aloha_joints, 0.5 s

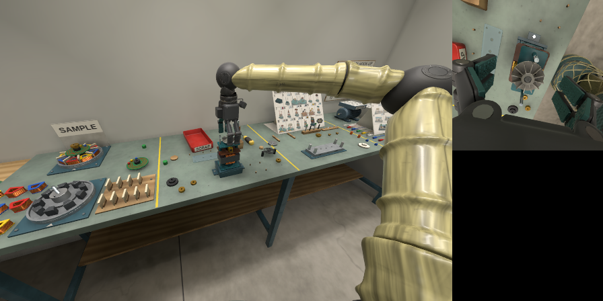R joints 130 45 67 106 118 89 -38, 679 -185 179, 0 -1 -100, -100 -6 0, 104. Torso joints 430. Base. Head -15 33. Camera 136 -24 479, 81 -22 -54, -27 -96 0
[2.266, 0.778, 1.177, 1.854, 2.055, 1.562, -0.657, 0.93, 0.430, 0.000, 0.000, 0.000, -0.270, 0.575]

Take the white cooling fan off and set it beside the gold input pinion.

[2.266, 0.776, 1.177, 1.851, 2.056, 1.562, -0.658, 0.38, 0.430, 0.000, 0.000, 0.000, -0.272, 0.575]
